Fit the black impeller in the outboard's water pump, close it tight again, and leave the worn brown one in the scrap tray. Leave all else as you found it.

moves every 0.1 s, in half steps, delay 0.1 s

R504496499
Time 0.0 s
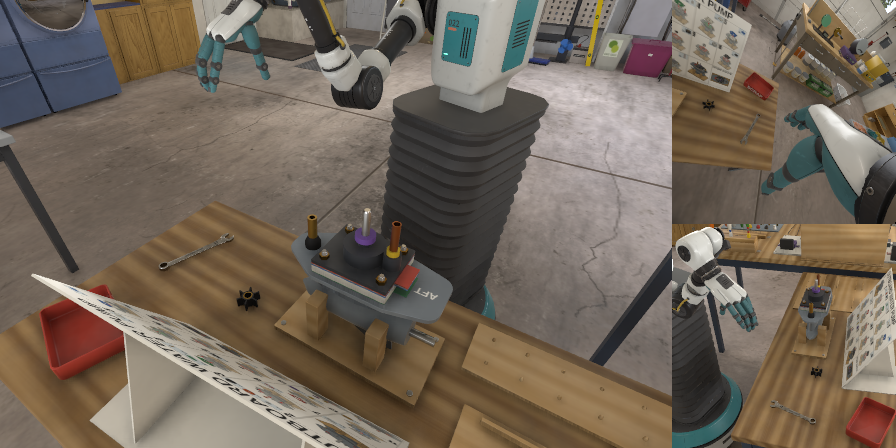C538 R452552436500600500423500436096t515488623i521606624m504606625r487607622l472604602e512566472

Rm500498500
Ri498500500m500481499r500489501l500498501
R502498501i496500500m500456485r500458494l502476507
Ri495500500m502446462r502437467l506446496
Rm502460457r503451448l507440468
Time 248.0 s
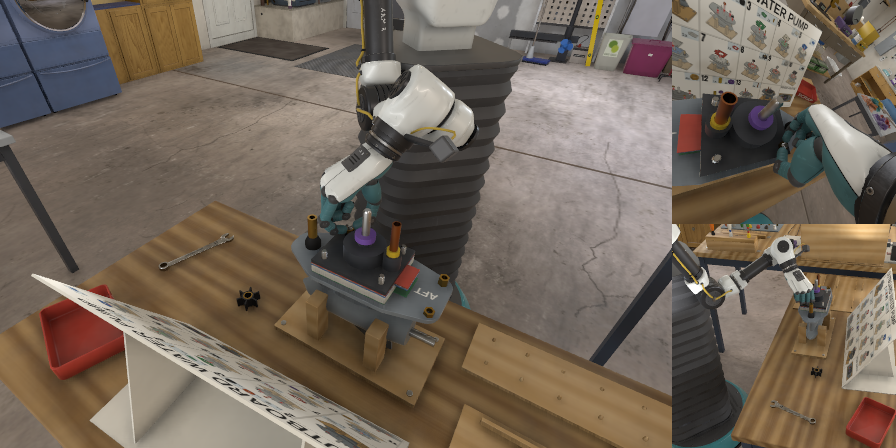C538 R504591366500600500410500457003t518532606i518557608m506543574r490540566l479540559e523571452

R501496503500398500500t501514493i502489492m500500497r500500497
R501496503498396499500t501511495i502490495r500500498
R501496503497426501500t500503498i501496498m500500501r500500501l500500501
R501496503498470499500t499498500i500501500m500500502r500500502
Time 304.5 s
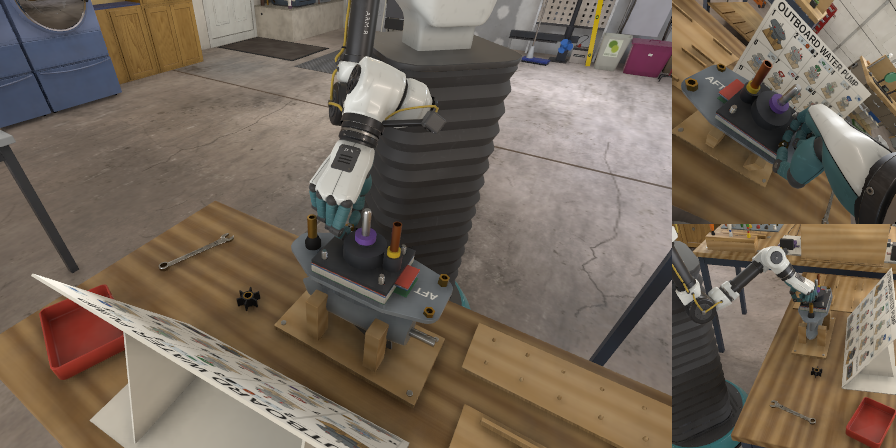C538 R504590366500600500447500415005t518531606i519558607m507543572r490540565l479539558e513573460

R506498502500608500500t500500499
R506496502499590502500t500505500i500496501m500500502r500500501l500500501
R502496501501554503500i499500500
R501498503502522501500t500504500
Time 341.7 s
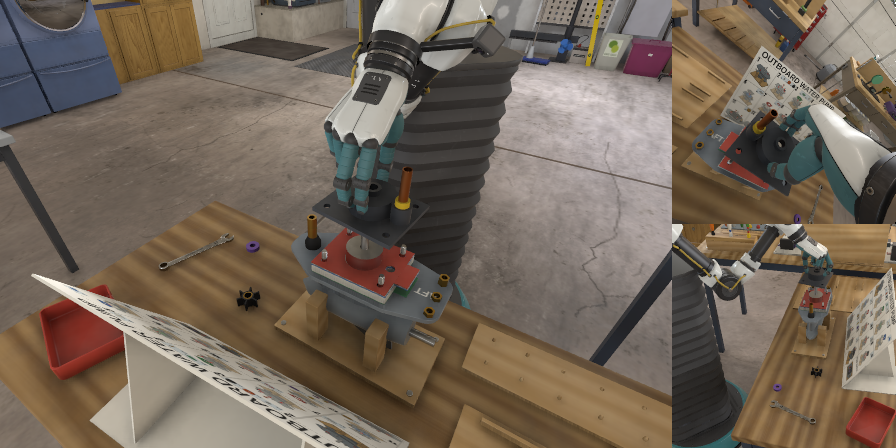C538 R510561353500600500448500415053t516513624i524582625m506580625r490543556l478542551e521563436

hold
R485496520498510499500
R463498540496520499500t502536491i498479497
R437504565494528500500
R425512582494532500500
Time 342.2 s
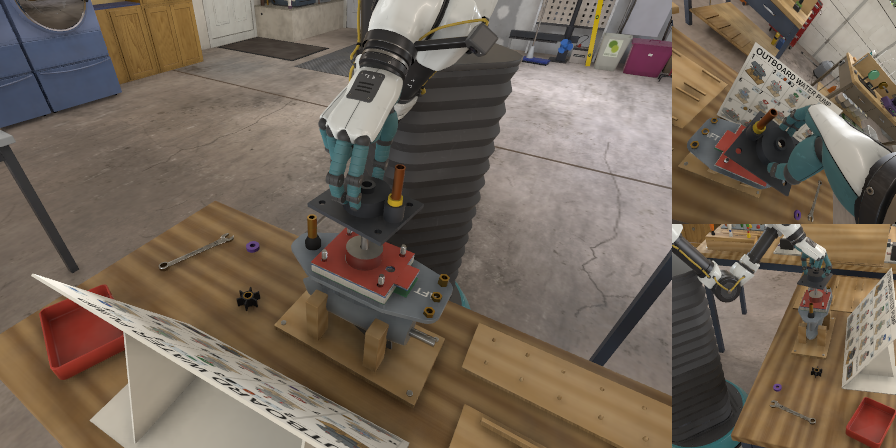C538 R506562357501600498441499419053t516513624i524582625m506580625r490543556l478542551e515565440

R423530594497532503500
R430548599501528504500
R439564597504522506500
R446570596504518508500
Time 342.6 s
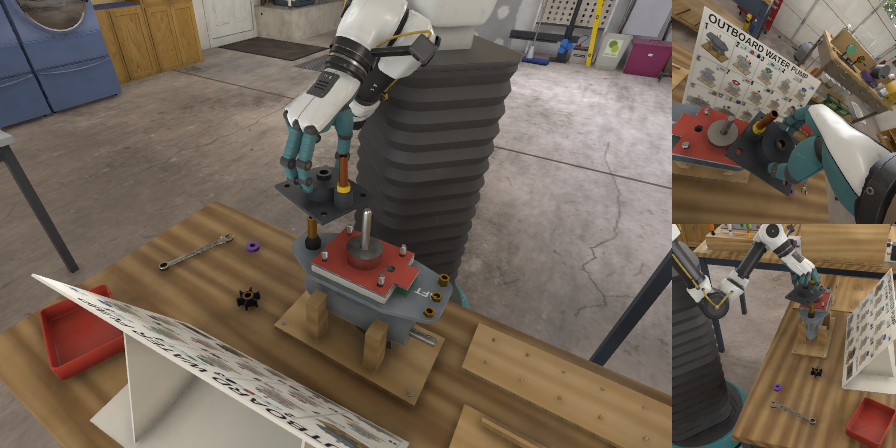C538 R491569374498600497426497432053t515513624i524582625m506580625r490543556l478542551e498570458

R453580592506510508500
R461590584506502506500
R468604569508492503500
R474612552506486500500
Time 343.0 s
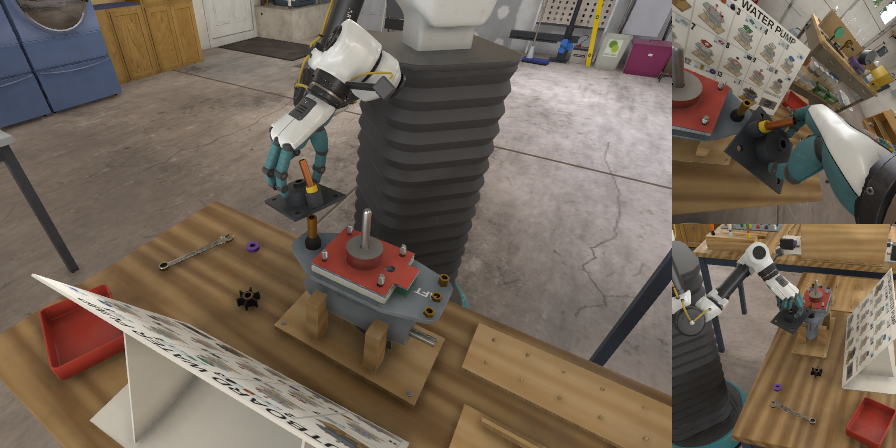C538 R482585391494600500423495436052t515514624i524583626m506578625r490543556l478542551e484568481

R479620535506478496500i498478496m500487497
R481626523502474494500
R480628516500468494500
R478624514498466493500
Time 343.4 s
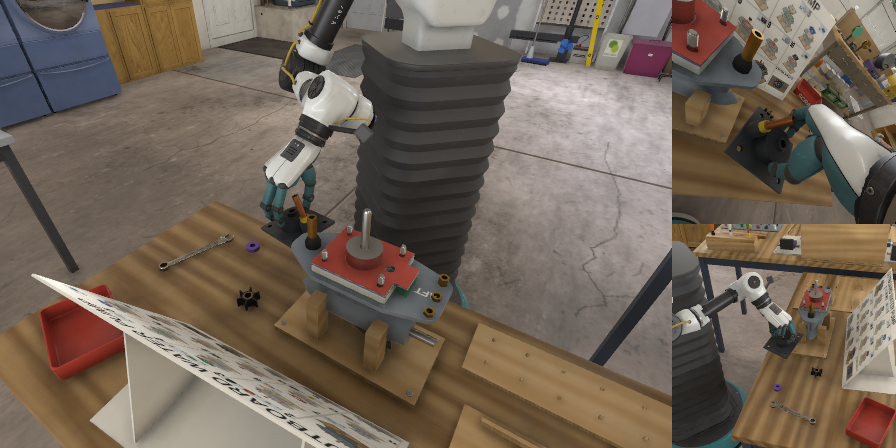C538 R478609398496600502433499426052t515514624i525583626m506578625r490543556l478542551e477563495

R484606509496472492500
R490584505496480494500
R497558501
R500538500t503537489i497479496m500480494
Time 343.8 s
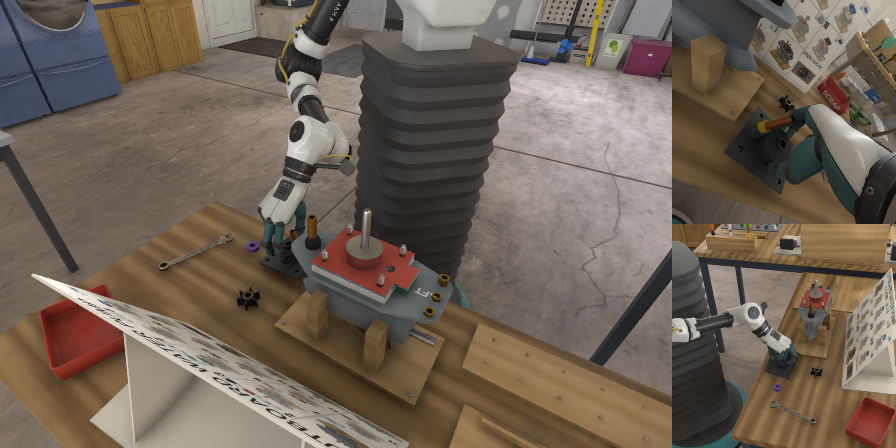C538 R475628399500600500447500415049t516515624i525578625m506579625r490543556l478542551e477562499

R501530503503500499500
R499526502t502524494i498487498m500488497
Rt501506499i500496499m500497499
Rt500496500i501502500m501503500
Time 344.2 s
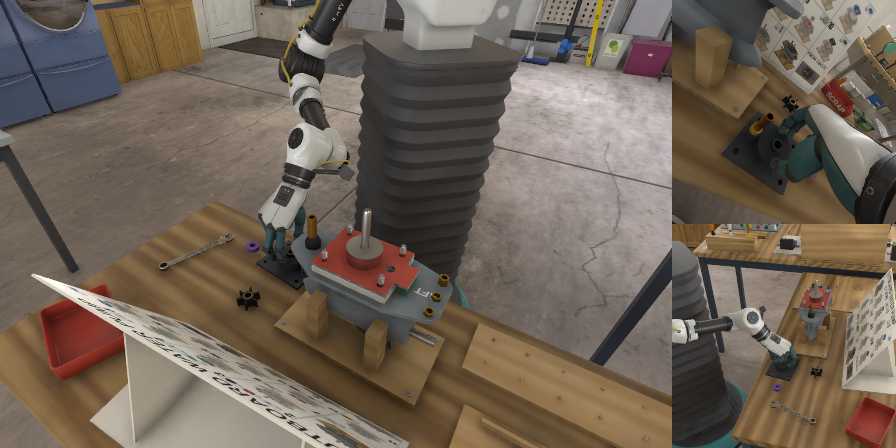C538 R475629399500600498448498415041t515520624i524576625m505576624r490543556l478542551e477563498

Rt501494500i501505500m501505500
Rt501492501i501507501m500507501
Rt501481501i501518501m500512501r500500503l501499503
Rt501479501i501520501m500508501r500499504l500499503
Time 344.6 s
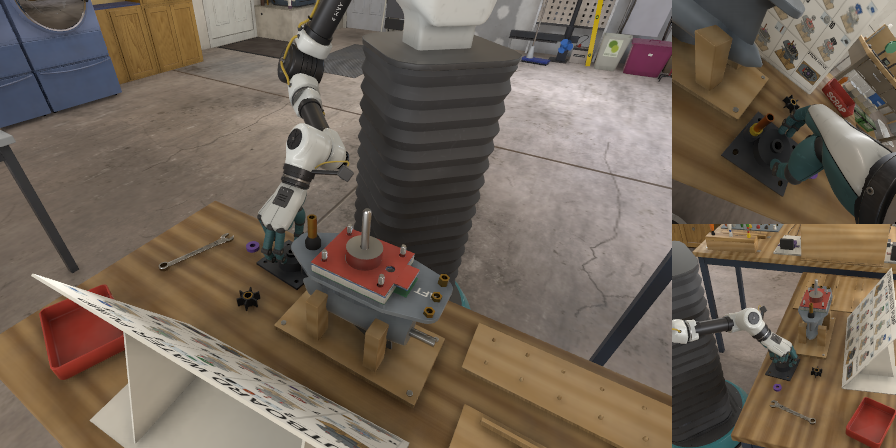C538 R475629399500600498448499415046t514518623i524576624m506582625r490543556l478541551e477563498

Rt501477500i500516500r500498507l501498506
Rt502476500i499500500r500499504l500499503
Rt503475500i499495501m501501500r500501503
Rt504476499r500500502l500500502
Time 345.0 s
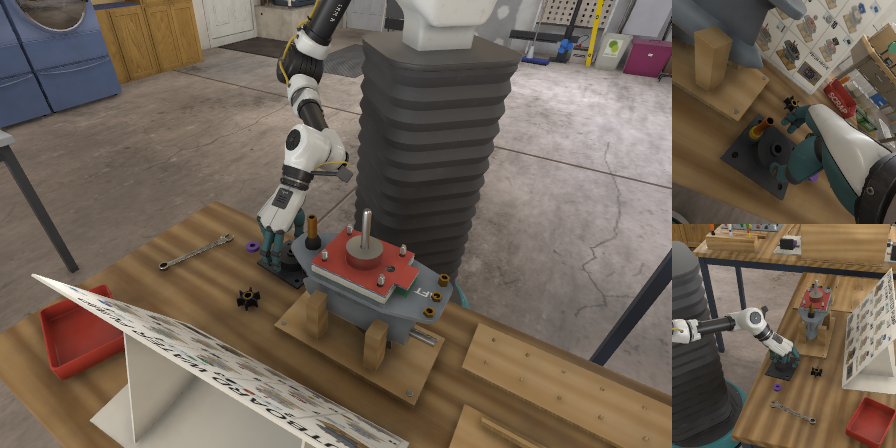C538 R475629398501600500448500414065t513512624i524595625m506589625r490541562l478539556e476563497

Rt504478498i500497500r500500502
Rt504484497
Rt504490498r500500501l501500502
Rt503497499r500499501
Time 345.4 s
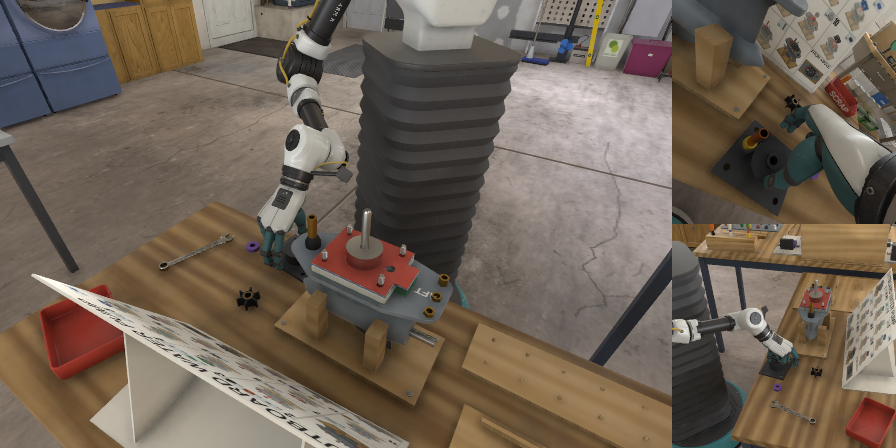C538 R475630398502600501448502414083t515492623i524589625m507589625r490541564l478539558e476563497

Rt503502501
Rt502506501r500499501
Rt502508502
Rt502509501
